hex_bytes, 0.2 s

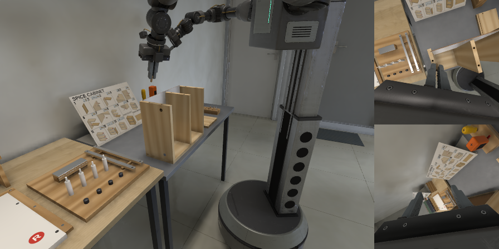R -159 57 1338, -74 57 -35, 52 82 25, 70. L -148 141 829, -24 94 25, 85 8 52, 6. Base. Camera 1279, -1 40 91, 100 3 0

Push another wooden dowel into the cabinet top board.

8008008008008008005D87DF7D38BE7826F8B41FFF800800800
